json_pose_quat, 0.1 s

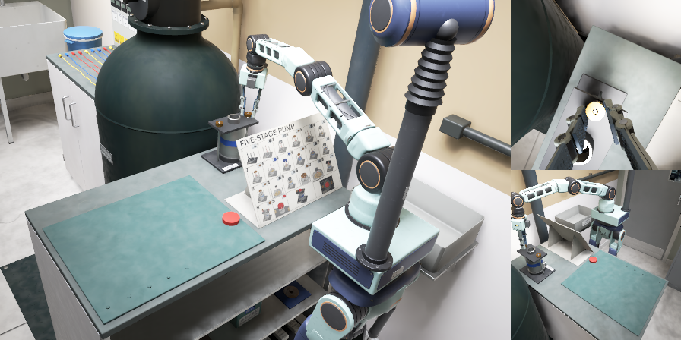R 743 -148 200, 12 -3 -99, -77 -64 -7, 29. Base. Camera -464 911 974, 61 -57 -55, -64 -76 8
{"arm": {"position": [0.743, -0.148, 0.200], "rotation": [0.011, -0.903, 0.424, -0.060], "gripper": 0.029}, "base": [0.000, 0.000, 0.000]}

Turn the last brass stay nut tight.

{"arm": {"position": [0.744, -0.148, 0.200], "rotation": [0.029, -0.777, 0.627, -0.054], "gripper": 0.024}}
